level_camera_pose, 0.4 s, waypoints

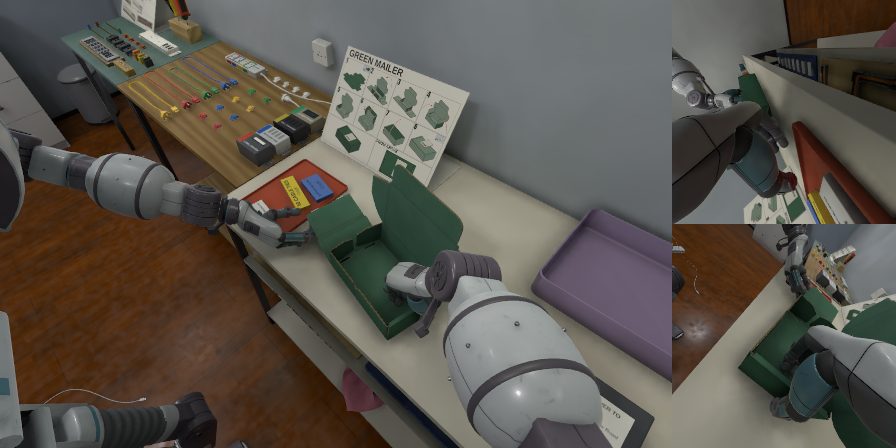R 108 748 399, 15 99 -1, -60 10 79, 51, tips 22 22 153, 29 92 154, 6 94 155. L -146 743 660, 71 37 60, -59 -13 79, 47, tips 21 -24 153, 30 -91 154, 6 -92 154. Base. Camera 778, -6 75 65, 100 7 0
R527687350515599499440510579051t500500500i500500500m500500500 L464686415571537560441487579047t500500500i500500500m500500500 B500500500

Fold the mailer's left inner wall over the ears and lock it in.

R527691350511599494440511579053t500500499i501504500 L464686415571537559441487579047t500501500
